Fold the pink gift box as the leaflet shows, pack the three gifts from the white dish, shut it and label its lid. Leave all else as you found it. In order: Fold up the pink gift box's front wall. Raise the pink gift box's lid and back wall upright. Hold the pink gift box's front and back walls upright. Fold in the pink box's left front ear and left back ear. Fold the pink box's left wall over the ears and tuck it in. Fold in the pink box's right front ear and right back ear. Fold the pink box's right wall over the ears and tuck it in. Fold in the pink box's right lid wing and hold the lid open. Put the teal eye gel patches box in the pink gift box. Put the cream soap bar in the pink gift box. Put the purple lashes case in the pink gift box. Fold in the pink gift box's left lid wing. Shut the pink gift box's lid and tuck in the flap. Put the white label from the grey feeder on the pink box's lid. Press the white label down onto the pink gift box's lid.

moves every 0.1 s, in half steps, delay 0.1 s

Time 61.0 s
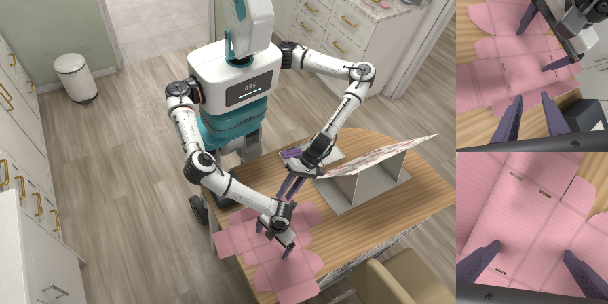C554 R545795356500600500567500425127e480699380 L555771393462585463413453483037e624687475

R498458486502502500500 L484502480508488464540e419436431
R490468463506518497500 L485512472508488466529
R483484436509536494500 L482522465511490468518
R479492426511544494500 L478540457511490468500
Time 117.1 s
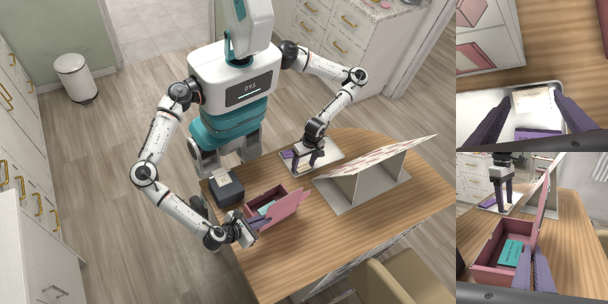C554 R540770372573549548555500417006e434715382 L587793444502600496409501458084e633715503

hold
hold
L500496500
L500480500
L500464500
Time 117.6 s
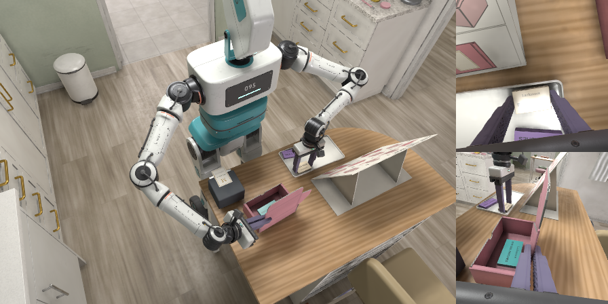C554 R540770372573549548555500417006e434715382 L587793444502600496409501458069e634715503

L500452500
L500448500
L500468500
L500490498
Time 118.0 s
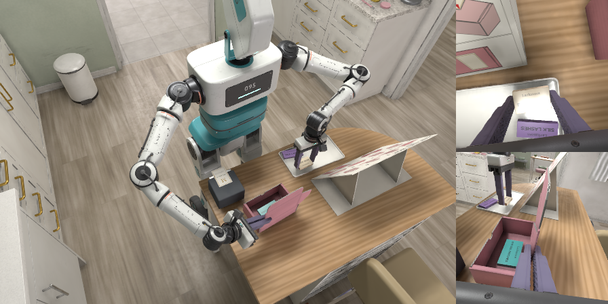C554 R540770372573549548555500417006e434715382 L587783444502600496409500458069e634711503

hold
hold
L496486474500498500500
L489472447
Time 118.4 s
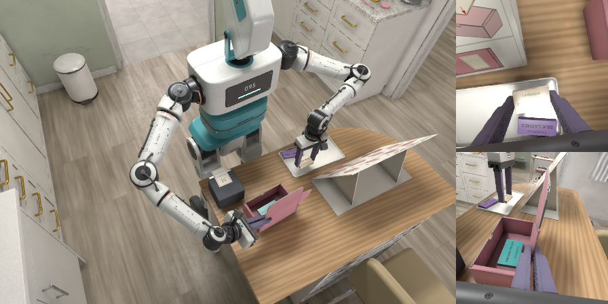C554 R540770372573549548555500417006e434715382 L587782444502600496409501458069e634710503

L483462426500496500500
L479456412e476478419
L468458408498496500500
L454466410498494500500
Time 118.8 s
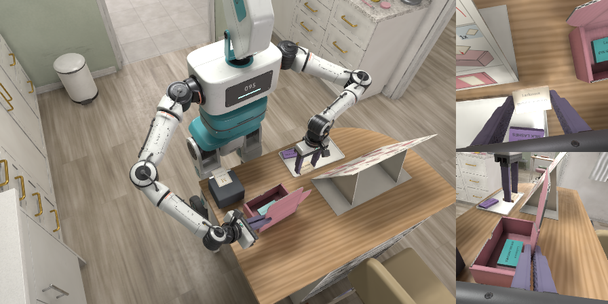C554 R540770372573549548555500417006e434715382 L583774429502600496410500456069e631708488

L435482418500494500500
L420494424498496500500
L413502430498496500500
R500502500 L413504432498496500500e426496425
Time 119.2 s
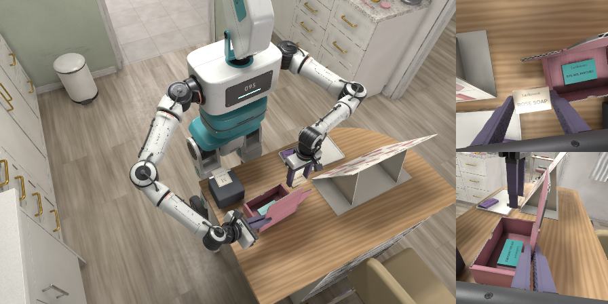C554 R540770372573550548555500417006e434715382 L570769410502600497412501452069e619706468

L418504435498496500500
L424508438498496500500
L439526450498496500500
L455546465
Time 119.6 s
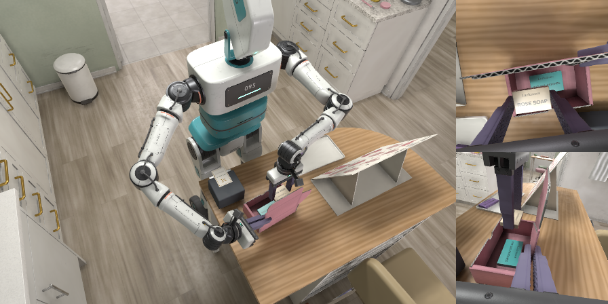C554 R540770372573550548555499417006e434715382 L551770396503600497414501449069e601706452

L476558480
L495560493
L502554498498498500500
L502546500
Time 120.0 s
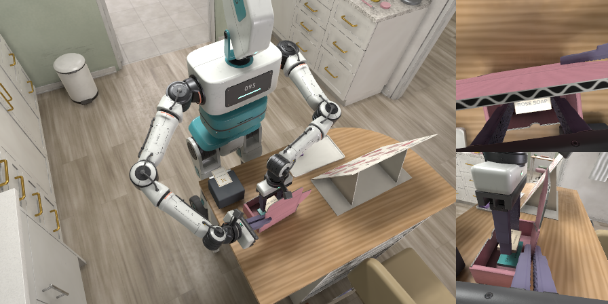C554 R540770372573550548555500417006e434715382 L545782391503600497414500448069e593712449

L500534500
L500526500500500500513
L500514500
L500504500e502494500
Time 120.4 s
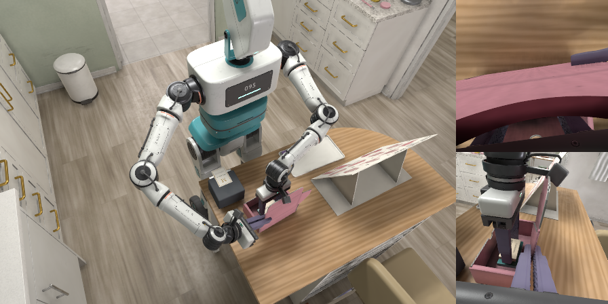C554 R540770372573550548555500417006e434715382 L545790391503600496415500448069e592716450

hold
hold
hold
L500472500498500498500
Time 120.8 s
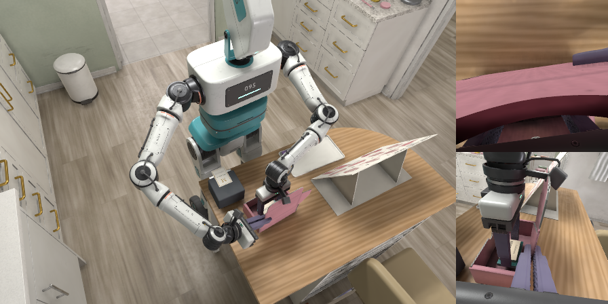C554 R540770372573550548555500417006e434715382 L545791391503600496415500448082e592716450

L502442502495500497500
L510422510493498495500
L520416521493490495497
L540436542495476495500
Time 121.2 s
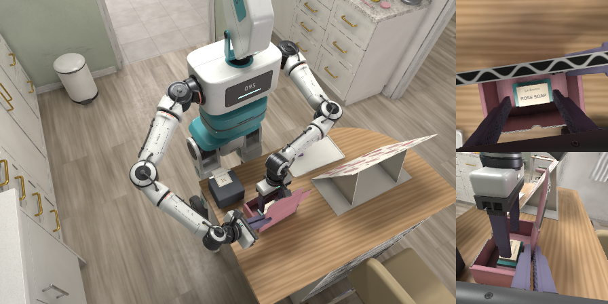C554 R540770372573549548555500417006e434715382 L546780392505600493415500447082e596710450

L562464565497464492500e561478536
L574486575499458492500e565490546
L576496578499456494495e561496550
L574500579499454494500
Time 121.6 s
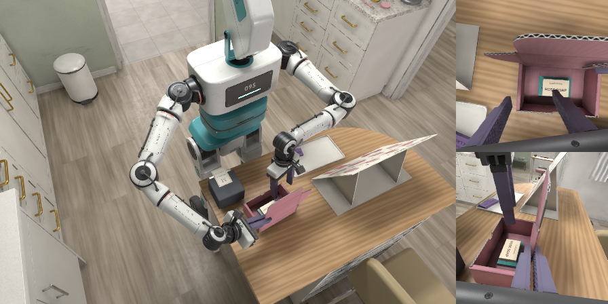C554 R540770372573549548555499417006e434715382 L558770404512599490430501428079e608706458

L571504581501454494497
L562510589501454494500
L551516595501454492500e542502556
L537520599499454492500e535498551
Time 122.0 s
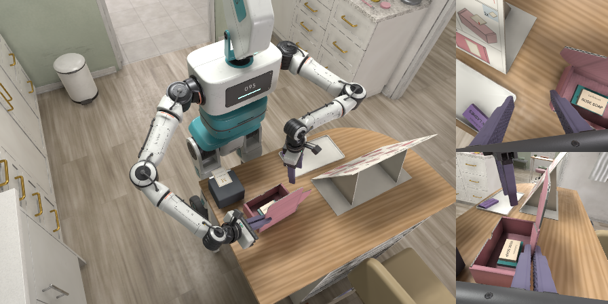C554 R540770372573549548555500417006e434715382 L573770422519598494459502409071e621707471

L528524603499454494495
L522526604501456494500
L521526598501458494500
L519522586499462494500
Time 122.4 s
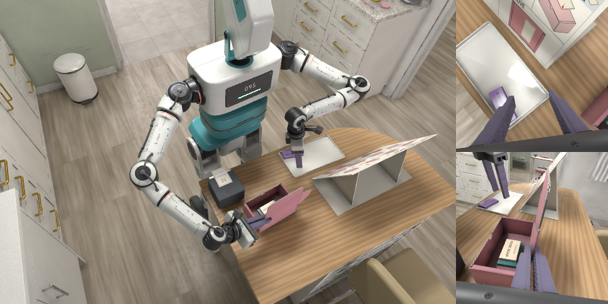C554 R540770372573549548555500417006e434715382 L580775445525597499492501400066e628709482

L517518574499466496500
L512514559502474498500
L510512545502482498497
L506506523500490498500
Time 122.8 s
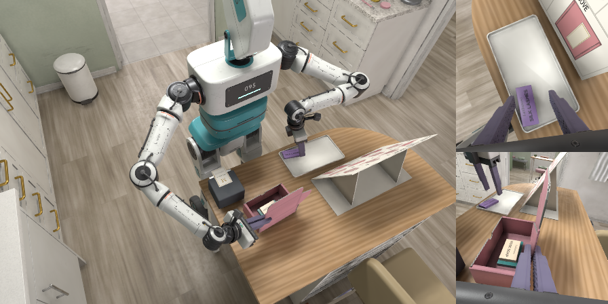C554 R540770372573549548555499417006e434715382 L584779461528596505518500402066e631712493

L501502506
hold
L500500500502500500500
hold
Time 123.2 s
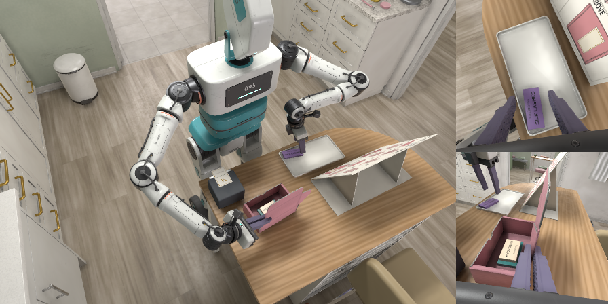C554 R540770372573549548555499417006e434715382 L584779464528596506522500402063e632713495

hold
L504516499500500500484
L510534500
L513538502e500508514
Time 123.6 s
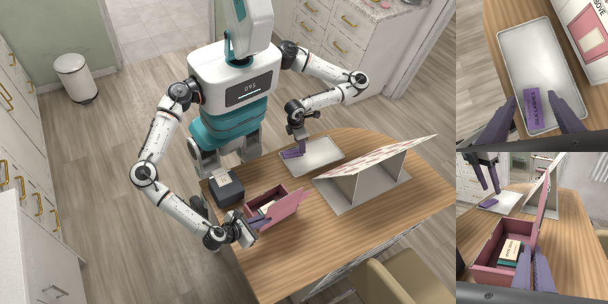C554 R540770372573549548555499417006e434715382 L585781464529596507522500403063e632714495

L511534502e502504512
L508526501
L506520501
hold
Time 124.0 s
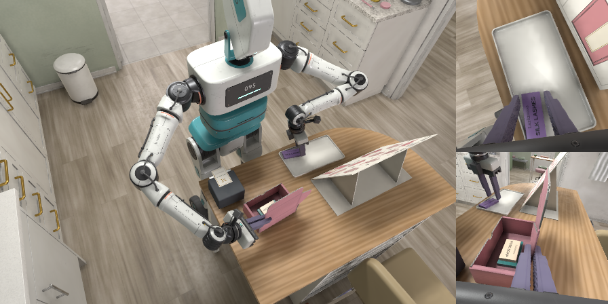C554 R540770372573549548555500417006e434715382 L587788465528596507522500403047e632716498

L500504500
hold
hold
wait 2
L502508502
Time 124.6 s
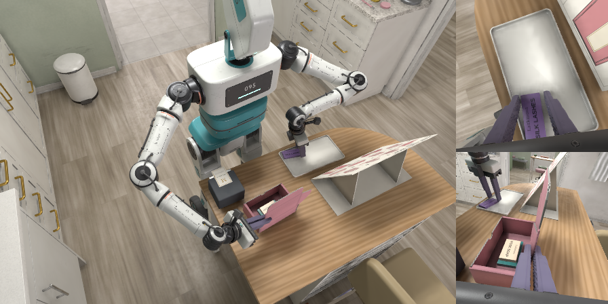C554 R540770372573549548555500417006e434715382 L587790465528596507522500403047e632716498

L504514501
L504514501
L504510499
L504506499
